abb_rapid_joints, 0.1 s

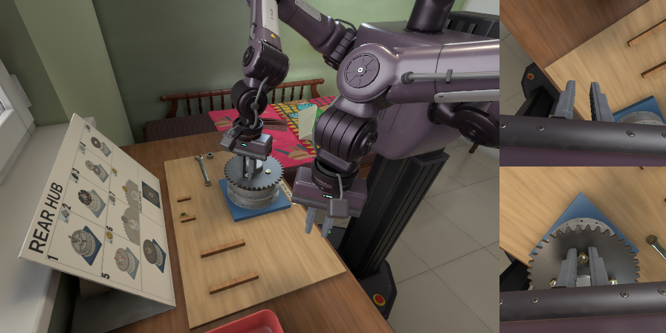R joints 123 12 -121 101 -61 27 -50, 455 -21 128, 0 0 -100, 74 -68 0, 14. L joints 142 47 -133 125 -70 26 33, 399 217 168, 0 0 -100, 80 -60 0, 19. Torso joints 664. Base. Camera 633 459 552, -28 -74 -61, -94 34 2
T_ROB_R: MoveAbsJ [122.9,11.5,-120.5,100.8,-61.0,27.1,-49.7], vmax, fine, tool0;
T_ROB_R: g_MoveTo 14.2;
T_ROB_L: MoveAbsJ [141.7,47.0,-133.0,125.1,-69.8,25.8,32.7], vmax, fine, tool0;
T_ROB_L: g_MoveTo 18.8;
Set_torso [664.5];
Set_base [0.0,0.0,0.0];

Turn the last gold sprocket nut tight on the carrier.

T_ROB_R: MoveAbsJ [119.2,13.2,-116.5,99.6,-66.1,24.6,-24.9], vmax, fine, tool0;
T_ROB_R: g_MoveTo 6.8;
T_ROB_L: MoveAbsJ [141.7,47.0,-133.0,125.0,-69.8,25.8,32.7], vmax, fine, tool0;
Set_base [0.1,0.0,0.0];
